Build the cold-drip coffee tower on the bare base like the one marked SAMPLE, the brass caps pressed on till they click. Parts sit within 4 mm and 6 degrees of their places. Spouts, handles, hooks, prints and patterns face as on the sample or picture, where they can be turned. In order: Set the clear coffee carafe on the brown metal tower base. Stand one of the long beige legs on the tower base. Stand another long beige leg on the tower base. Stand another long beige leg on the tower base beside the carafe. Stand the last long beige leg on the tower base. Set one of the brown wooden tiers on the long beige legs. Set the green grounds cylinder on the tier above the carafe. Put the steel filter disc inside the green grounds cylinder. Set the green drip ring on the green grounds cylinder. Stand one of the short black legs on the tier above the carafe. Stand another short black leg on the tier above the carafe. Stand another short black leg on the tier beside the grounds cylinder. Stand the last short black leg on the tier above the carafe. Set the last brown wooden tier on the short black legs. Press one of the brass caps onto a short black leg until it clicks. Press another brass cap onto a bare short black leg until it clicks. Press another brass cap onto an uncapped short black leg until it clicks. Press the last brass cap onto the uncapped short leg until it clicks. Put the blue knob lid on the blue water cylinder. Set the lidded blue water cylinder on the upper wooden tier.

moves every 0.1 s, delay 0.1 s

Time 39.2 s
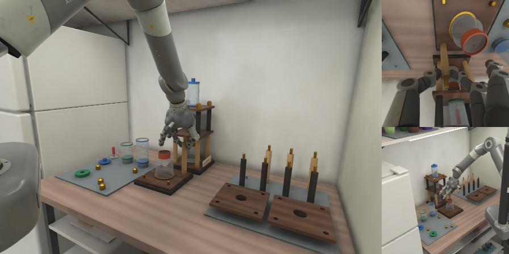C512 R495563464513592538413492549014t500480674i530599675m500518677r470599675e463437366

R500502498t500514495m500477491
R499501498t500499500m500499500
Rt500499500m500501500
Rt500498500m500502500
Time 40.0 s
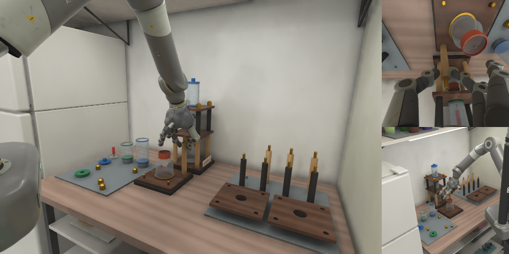C512 R494564464513592537413492549029t500473675i530603673m500525678r470602673e463436365

R504476497i500516488r500517488
R508467492i500511491r500512491
R516465484i500507494r500506495
R524468477r500503497
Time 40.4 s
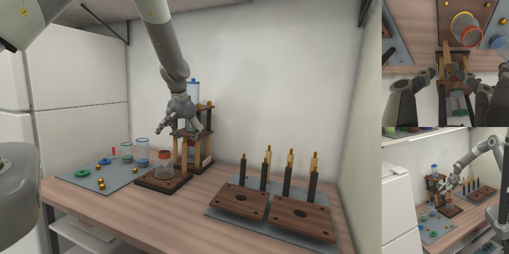C512 R497552461513592538413492549046t500465676i530621660m500534678r470622659e462432360

R531474472
R536480469i500501499r500503497
R541485471r500504496
R546488476
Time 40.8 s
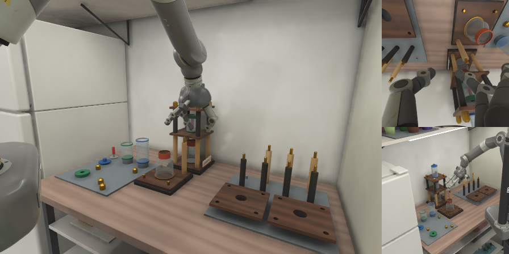C512 R511541448513592538413493549046t500464676i530624657m500534678r470621660e464428347

R549492482500502500500r500505496
R551495488500506499500r500503497
R552498495501510499500r500503497
R552501501501513498500r500501499
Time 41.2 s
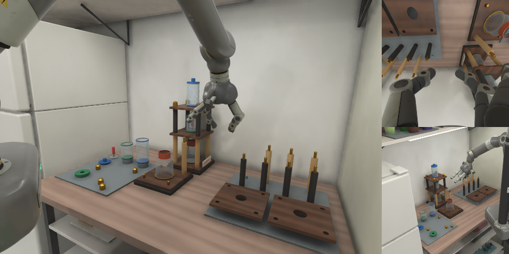C512 R533537440516591537416493554046t500464676i530624657m500534678r470624658e471431341

R551504505501515498500
R550507511502516497500
R549510515502517497500
R547512519501516497500
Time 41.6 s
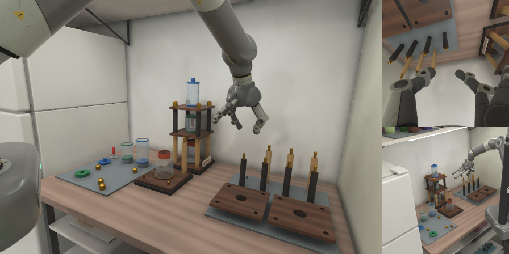C512 R556540443526590534430493571046t500464676i530624657m500534678r470625657e478439348

R544514521501513497500
R540517521501510498500
R532519516501507498500
R520520510
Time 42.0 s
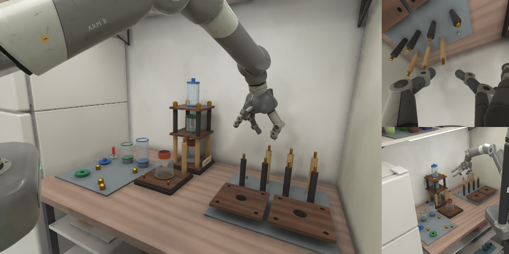C512 R575546450533590529445493583046t500464676i530624657m500534678r470625657e485454361

R509515505
R503509502
R500505501
hold
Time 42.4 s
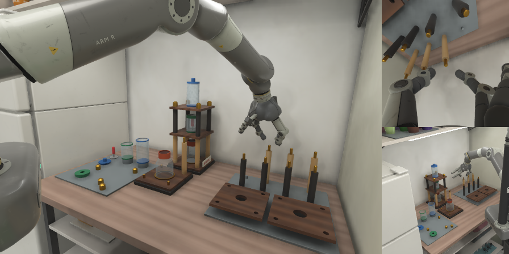C512 R579552452535589529446494584046t500464676i530624657m500534678r470625657e488462365

hold
hold
hold
R500508501t500505500m500495500
R500517502
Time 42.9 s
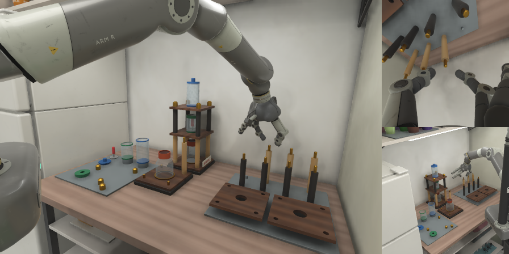C512 R579553452535589529446494584046t500464676i530624657m500534678r470625657e488462365

R500524502t500505500m500495500
R500526501t500505500m500495500
R500523500t500505500m500495500
R500516500t500505500m500495500
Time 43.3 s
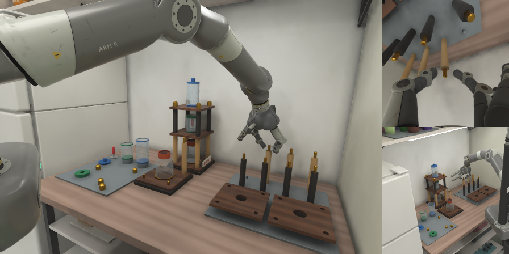C512 R579562453535589529446494584035t500470676i530624657m500528678r470625657e489467367

R499508500t500505500m500495500
Rt500505500m500495500
Rt500505500m500495500
Rt500505500m500495500
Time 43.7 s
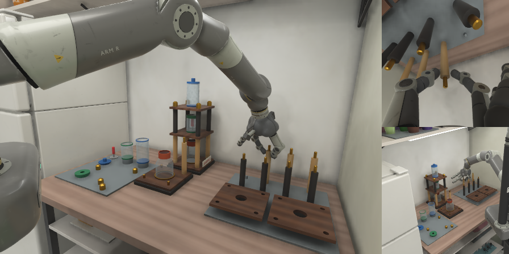C512 R579567453535589529446494584024t500475676i530624657m500522678r470625657e490469367

Rt500505500m500495500
Rt500505498i500499501m500491497r500499501
Rt500515493i500495504m500475488r500494505
Rt500525487i500493506m500461478r500493506
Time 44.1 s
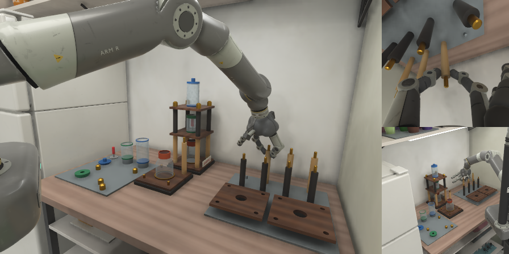C512 R579566453535589529446494584018t500479676i530624657m500520679r470625657e490469367

Rt500527486i500492506m500459476r500493506
Rt500527487i500492506m500459477r500492506
Ri500492506r500492506
Ri500492505r500492506
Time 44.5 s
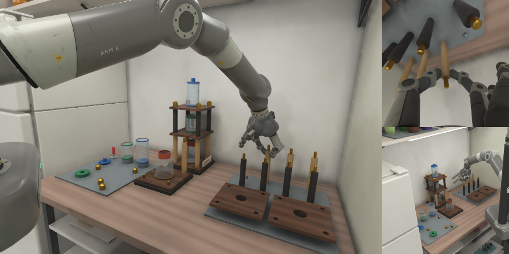C512 R579567453535589529446494584015t500480675i530616664m500518677r470616664e490469367

R500498499i500492505r500492505
R500490499i500492505r500492505
R500479500i500492505
R499465500i500492504r500494503
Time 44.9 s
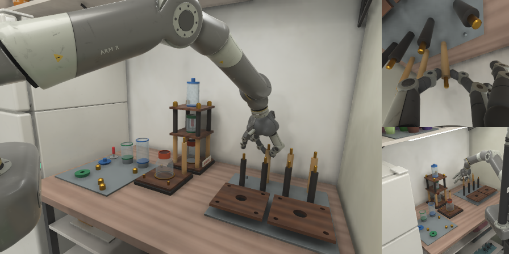C512 R579565453535589529445494584015t500480675i530606670m500518677r470606671e490468367

R497455499i500491504
R495448497500501500500
R491447496500502500500r500496502
R485449495500502501500
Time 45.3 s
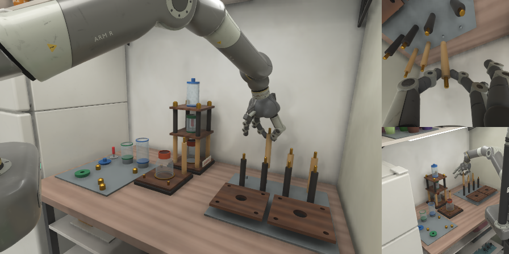C512 R578546453536589529446494584015t500480675i530596675m500518677r470600674e486459364

R478452493500503501500r500496502
R470459489500504500500
R463466487500503500500
R456475487499503501500
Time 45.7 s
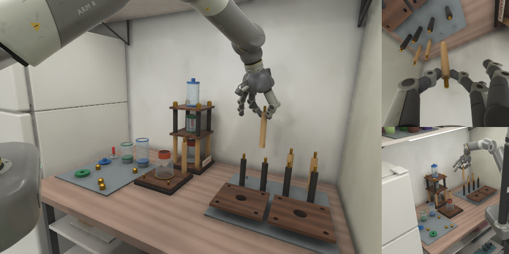C512 R568525449537589528450493586015t500480675i530595676m500518677r470596676e476443360

R451482488499504501500
R447486492500504501500
R446487495500504501500
R446489500499504501500
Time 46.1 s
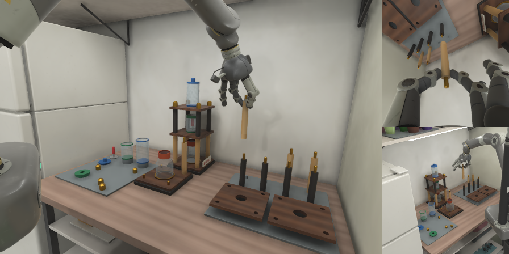C512 R547516445538588527454493589015t500480675i530595676m500518677r470596676e460428353

R446492504499504501500
R446494508499505501500
R446494511499505500500
R447495515500504500500
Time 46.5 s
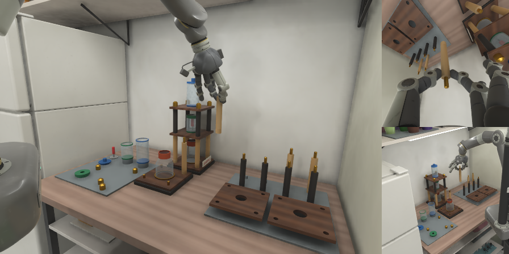C512 R523512447539589524460493592015t500480675i530595676m500518677r470596676e446420351

R448496518500504501500
R450496521500504501500
R451498525500504501500
R452500528500504501500
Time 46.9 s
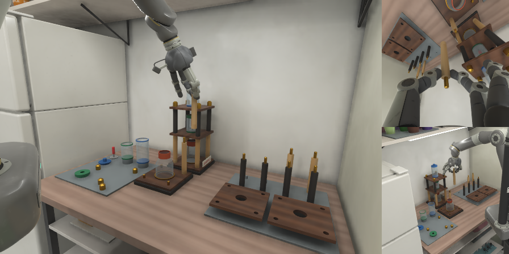C512 R501510455541589522466492594015t500480675i530595676m500518677r470596676e437418353

R455502530499504500500
R458508529500504500500
R461518527500504500500
R468530523500503500500
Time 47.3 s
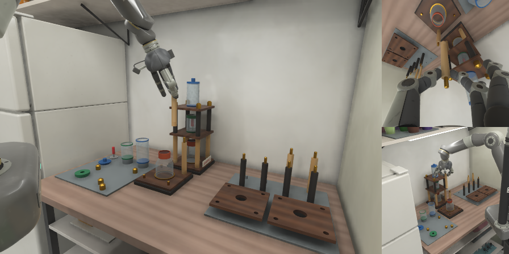C512 R481511468542589519473493596015t500481675i530595676m500518677r470596676e433422362

R475540519500503500500
R483547513501503501500
R488551508501503501500
R494551503501502500500
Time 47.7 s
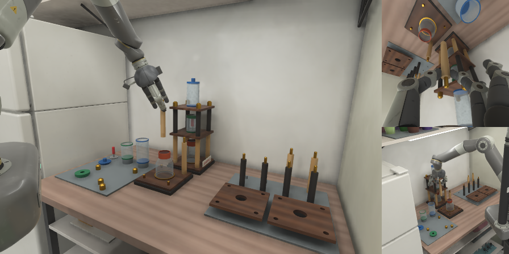C512 R469528477542589516478493597015t500481675i530595676m500518677r470596676e431429375

R498549501500502500500
R499540500t500526488m500458476r500499500
R500529500501501500500
R500518499
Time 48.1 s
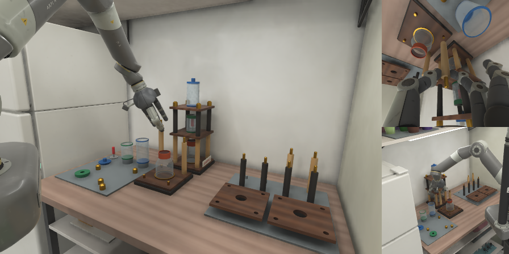C512 R468549478543589514482493598015t500480675i530595676m500518677r470595676e432436384

R499510499
hold
R500500500
hold
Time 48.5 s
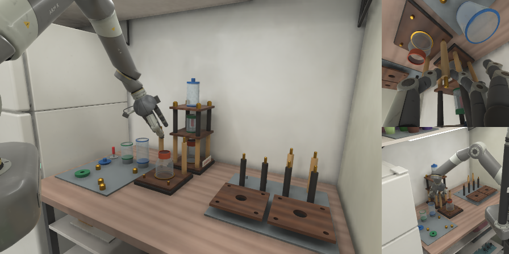C512 R467555478543589515482492598015t500480675i530595676m500518677r470595676e432438386

hold
R500501500
R500503500
R500504499
R499505499
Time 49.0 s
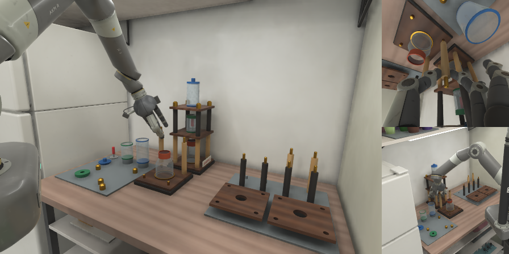C512 R467556478543589515482492598015t500480675i530595676m500518677r470595676e432439386

R499505500
R500505500500500499500
R501505500
R500505499
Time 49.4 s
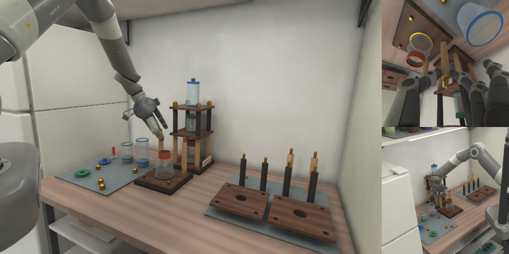C512 R467558478544589515482492598015t500480675i530595676m500518677r470595676e431439387

R500505499
R500505500
R500506500
R500507500
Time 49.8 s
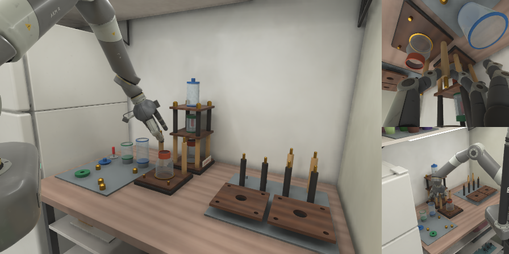C512 R467560478544589515482492598015t500480675i530595676m500518677r470595676e431440388

R500507499
R500508499
R500509500
R500509500
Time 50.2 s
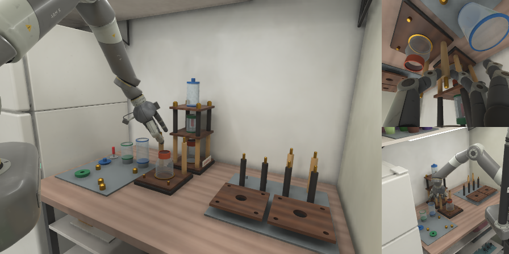C512 R467562478544588515482492598015t500481675i530595676m500518677r470595676e431441389

R500508499
R500509499
R500511499
R500513499
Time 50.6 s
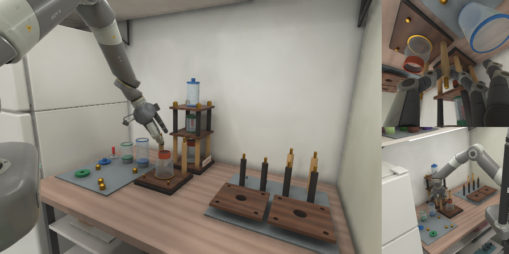C512 R467563478544588516482492598014t500481675i530595676m500518677r470595676e431442390

R500516499
R500501501500500500500
hold
hold
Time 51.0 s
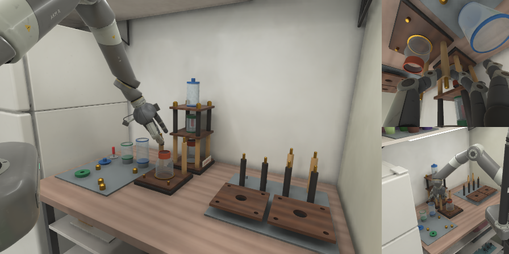C512 R467563478544588516482491598014t500481675i530595676m500518677r470595676e431442389

Rm500459477
R500502500
hold
R500502499t500521491m500466483
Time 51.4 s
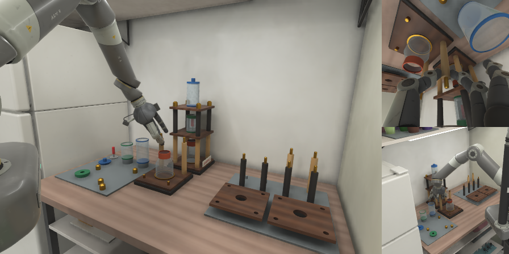C512 R467563478544588516482491598015t500481675i530595676m500518677r470595676e431442389

R499501499499500501500t500508497m500486495
Rt500499500m500501500
Rt500498500m500502500
Rt500497500m500502500
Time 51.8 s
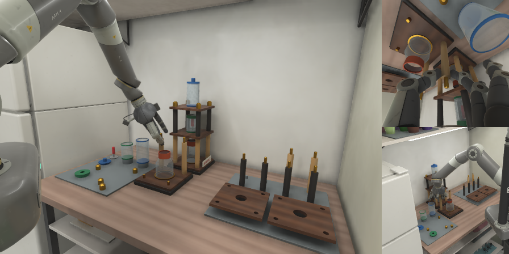C512 R467563478544589515482492598018t500479675i530595676m500520678r470595676e431442389

Rt500496500m500503500
R500499500t500487500i500513494m500511500r500514493
R500491500t500487501i500517491m500512500r500520489
R500482500i500520488r500519488
